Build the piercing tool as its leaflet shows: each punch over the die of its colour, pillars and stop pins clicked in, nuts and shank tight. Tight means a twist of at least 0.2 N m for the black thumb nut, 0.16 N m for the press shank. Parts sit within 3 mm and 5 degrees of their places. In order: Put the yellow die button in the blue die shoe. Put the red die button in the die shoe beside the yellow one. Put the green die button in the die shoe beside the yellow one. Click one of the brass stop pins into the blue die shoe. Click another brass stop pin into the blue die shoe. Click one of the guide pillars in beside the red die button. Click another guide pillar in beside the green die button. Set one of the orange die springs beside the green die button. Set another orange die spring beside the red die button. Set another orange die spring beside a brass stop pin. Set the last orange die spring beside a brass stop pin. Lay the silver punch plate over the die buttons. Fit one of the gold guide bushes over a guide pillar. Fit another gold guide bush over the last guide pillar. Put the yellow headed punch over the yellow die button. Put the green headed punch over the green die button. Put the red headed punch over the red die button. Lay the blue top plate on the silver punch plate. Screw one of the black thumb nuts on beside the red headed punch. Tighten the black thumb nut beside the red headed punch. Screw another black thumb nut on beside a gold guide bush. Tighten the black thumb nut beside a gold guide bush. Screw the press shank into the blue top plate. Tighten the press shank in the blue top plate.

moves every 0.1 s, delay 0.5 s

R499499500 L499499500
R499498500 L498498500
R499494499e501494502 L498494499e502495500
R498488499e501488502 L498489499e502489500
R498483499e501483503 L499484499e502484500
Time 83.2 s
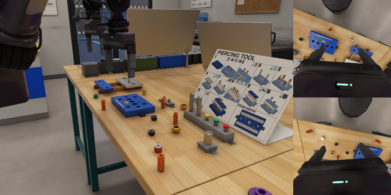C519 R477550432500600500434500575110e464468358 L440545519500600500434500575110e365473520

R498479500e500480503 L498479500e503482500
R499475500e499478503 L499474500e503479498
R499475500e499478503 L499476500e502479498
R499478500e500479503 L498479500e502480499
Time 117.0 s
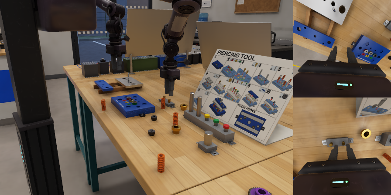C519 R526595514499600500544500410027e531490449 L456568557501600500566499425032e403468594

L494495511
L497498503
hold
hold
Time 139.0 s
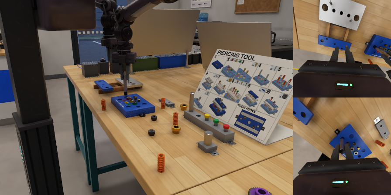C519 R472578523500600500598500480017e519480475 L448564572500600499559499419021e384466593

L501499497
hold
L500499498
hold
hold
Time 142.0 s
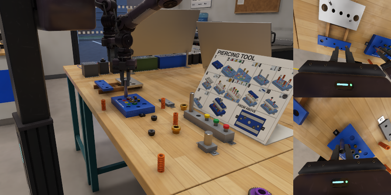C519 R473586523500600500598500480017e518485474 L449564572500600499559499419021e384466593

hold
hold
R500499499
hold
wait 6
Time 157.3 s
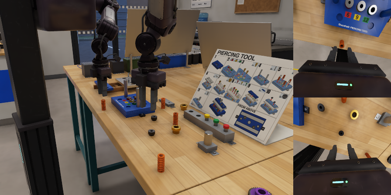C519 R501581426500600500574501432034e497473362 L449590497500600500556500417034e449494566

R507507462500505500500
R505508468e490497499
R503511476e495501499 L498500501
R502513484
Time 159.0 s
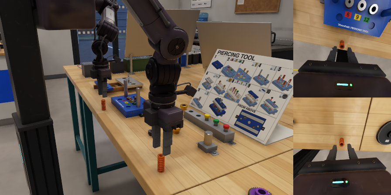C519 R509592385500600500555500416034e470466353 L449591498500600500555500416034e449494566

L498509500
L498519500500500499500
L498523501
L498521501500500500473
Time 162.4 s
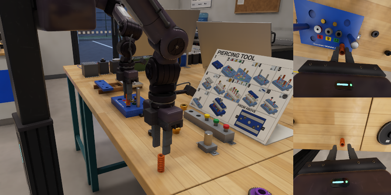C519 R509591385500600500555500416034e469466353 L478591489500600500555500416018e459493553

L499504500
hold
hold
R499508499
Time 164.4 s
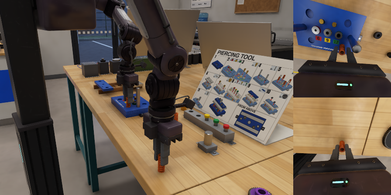C519 R509601385500600500556500417019e481467356 L478594489500600500555500416028e458494553

R479485560e532509511 L489466528500487500540e491462523
R478486562 L487475541500482500540e479473534
R478487562 L486486550500479501540
R478487562 L486495553500478501540
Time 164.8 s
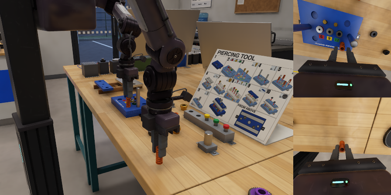C519 R506595393500600500556500417019e481464356 L478585489501600500557499418028e459486556

R478488561 L488500552500477500540
R479489559500501500500 L491503550500477500540
R479490557 L492505548500477500529
R479490557 L493507546500477500500
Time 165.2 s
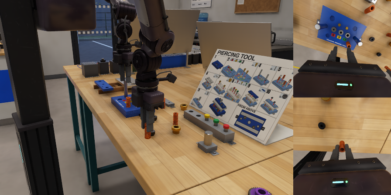C519 R496588423500600500556500417019e499471363 L473572506501600500576500435052e450474570

R479491557 L494507546500478500500
R478491558e517512592 L495508547500477500500
R477491560e508493597 L495509549500476500500
R477492562e498475598 L496510552500477500500
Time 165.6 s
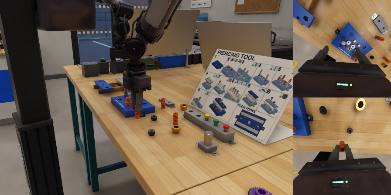C519 R487583449500600500556500417019e525485391 L469573529501600500594499466110e432474585

R477494563e488470587 L497512553500478500500
R477497562e477476574 L499513553500479500500
R477502560e473491559 L501514553501480500500
R481511551e474506542 L502513547501484500500
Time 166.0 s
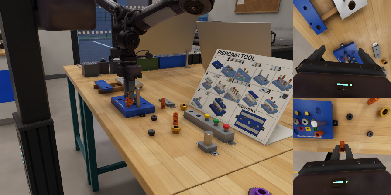C519 R479579475500600500555500417019e534490432 L468577550500600499600500501110e416475591

R486521537e478514528 L504511538501489500500
R493525521 L505513532501494500500
R498525507 L507518530
R500517500 L505521522
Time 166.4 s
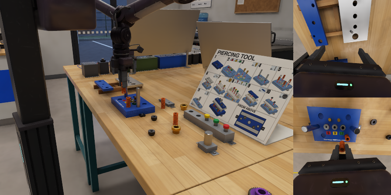C519 R471578499501600499555499417019e525480466 L467582571500600499595500530110e406476593

R500507498 L502521510
L500515502
L499506499
hold
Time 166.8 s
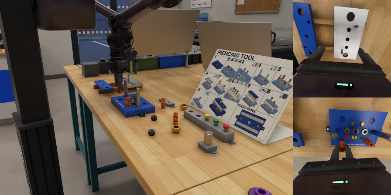C519 R465588514500600499555499416019e518487475 L469589589500600500590500544110e408479593

hold
hold
hold
hold
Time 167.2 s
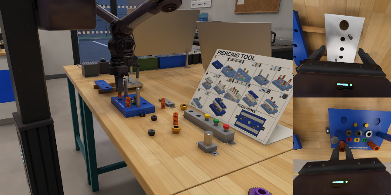C519 R466591514500600500555500417019e517488475 L470597593500600500590500543110e410482592

hold
R500499497 L501498498
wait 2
L500499498
hold
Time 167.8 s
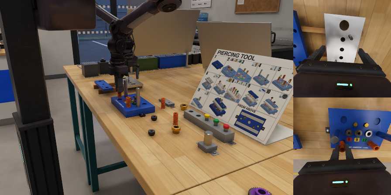C519 R466591514500600500555500417019e517488475 L470597593500600500590500543110e410482592

R500500499
R500502498
R500504498
R500505498
R500505499
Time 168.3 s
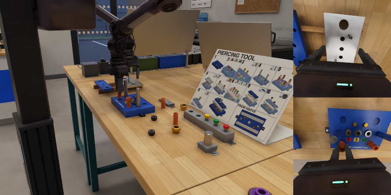C519 R466591514500600500555500417019e518488474 L471597593500600500590500543110e411482592

R500505499
R500505499
R500503498
hold
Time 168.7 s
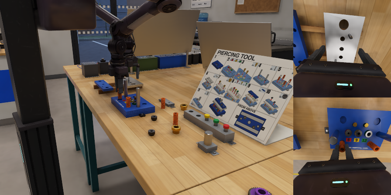C519 R466593514500600500555500417019e517489474 L471597593500600500590500543110e411482592

R500500499
hold
R500500499500500500510
hold
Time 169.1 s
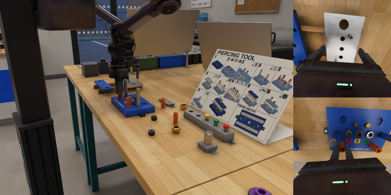C519 R466595514500600500555500417019e517490474 L471597593500600500590500543110e411482592

hold
hold
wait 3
R499490498501500500500
R500479498
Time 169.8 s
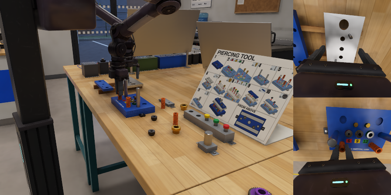C519 R466595514500600500555499417023e517490474 L471597593500600500590500543110e411482592

R503469496
R507462492500500500506
R519464481
R533473468
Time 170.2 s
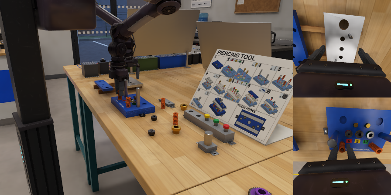C519 R466592514500600500555500417029e517489474 L471597593500600500590500543110e411482592

R542484460e528479450
R547493456
R548499455
R547502455
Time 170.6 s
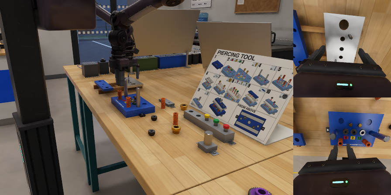C519 R472577508500600501555500417029e524481468 L471597593500600500590500543110e411482592

R547504455
R547506455e500492435
R547509455
R546512457e487505440
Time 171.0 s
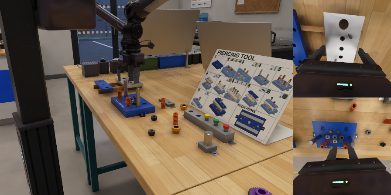C519 R490574492500600501555501417035e535473442 L471597593500600500590500543110e411482592

R542518460e486510452
R536524465e487512468
R524525477e492515484
R511523490
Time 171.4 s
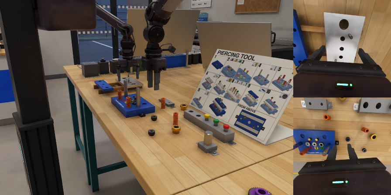C519 R511577473500600501555501417035e535470413 L471597593500600500590500543110e410483592

R503515498 L498500500
hold
hold
R498499499
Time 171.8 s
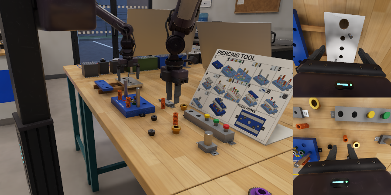C519 R527588457499600500555501417035e529476396 L471596593500600500590500543110e411482592

hold
hold
hold
hold
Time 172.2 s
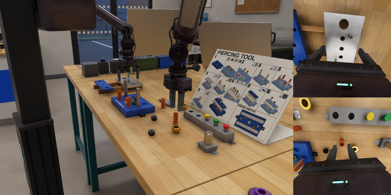C519 R527591458500600500555500417035e529477397 L471597593500600500590500543110e410483592

hold
R498499501
hold
hold
hold
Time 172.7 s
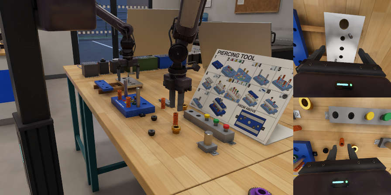C519 R527591457500600500555500417035e529477397 L471597593500600500590500543110e410483592

R499509500
R499518500
R499522500499500500500
R499520500499500500473
R499512500
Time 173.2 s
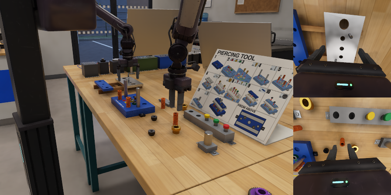C519 R527591458500600500555500417035e529477397 L471597593500600500590500543110e410483592

hold
hold
hold
hold
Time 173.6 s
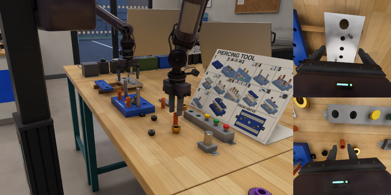C519 R527599458500600499555500417035e531481402 L471597593500600500590500543110e410483592

R499498500
R497491503
R493483507
R483479520
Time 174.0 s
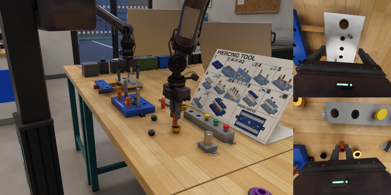C519 R527601458500600499555500417019e531482402 L471597593500600500590500543110e410483592

R472479534
R464481545e512502544
R460484549e510504555
R459486550e506505560
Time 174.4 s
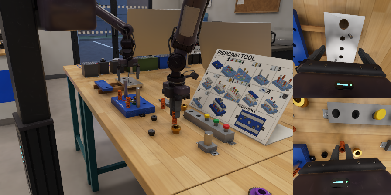C519 R525596461500600500555500416019e531481401 L471596593500600500590500543110e410483592

R460488548e500508560
R466494540e496508551
R473501530501500500500e494508539
R485509516
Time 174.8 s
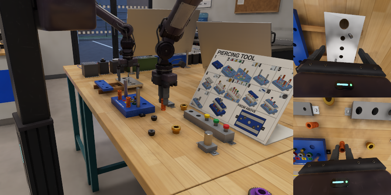C519 R512589478500600500555500417019e535482419 L471596593500600500590500543110e411482592

R495514505
R500511499
R501504498
hold
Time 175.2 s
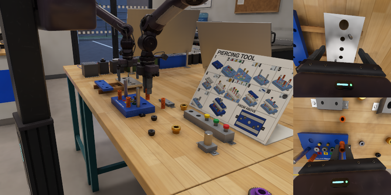C519 R497587496500600499555499417019e534485441 L471597593500600500590500543110e410482592

hold
hold
hold
hold
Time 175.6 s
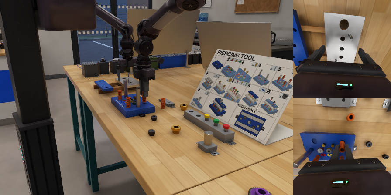C519 R496591498500600500555500417019e533488443 L471597593500600500590500543110e410482592

R500499498
hold
R500499498
hold
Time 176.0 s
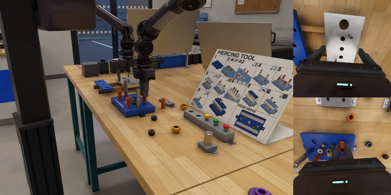C519 R496591498500600500555500417019e533488443 L471597593500600500590500543110e410482592

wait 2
R500502499
R500504499
R500505499
R500505499
R499505498
R499505498
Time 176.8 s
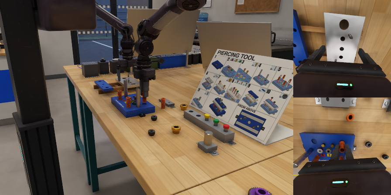C519 R496591497500600500555500417019e533488443 L471597593500600500590500543110e410482592

R500503499
hold
hold
R500500499500500500510
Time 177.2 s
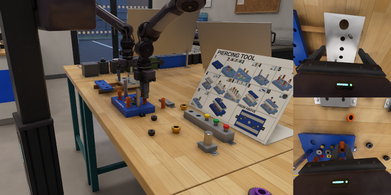C519 R496594497500600500555500417019e532489443 L471597593500600500590500543110e410482592

hold
hold
hold
hold
hold
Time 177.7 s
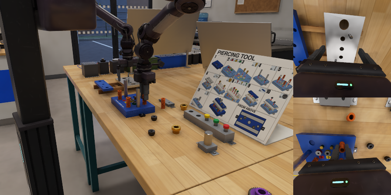C519 R496595497500600500555500417019e532490443 L471597593500600500590500543110e410482592

R499496499
R499488499
R501480499
R504476499
R511478501500500500506
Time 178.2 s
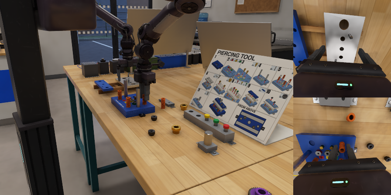C519 R496595497500600500555500417029e532490443 L471597593500600500590500543110e410483592

R526486506
R539496509
R543505510
R537511509
